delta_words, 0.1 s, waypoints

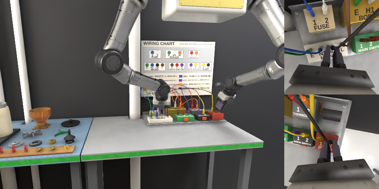R 481 280 1085, -23 88 41, 88 0 48, 11. L 119 295 1030, 9 88 46, 98 0 -20, 11. Base. Camera 368, 0 19 98, 100 0 0

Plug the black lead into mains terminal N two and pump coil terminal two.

R right 2 up 2 near 2 close 11 L near 1 close 11 B500500500
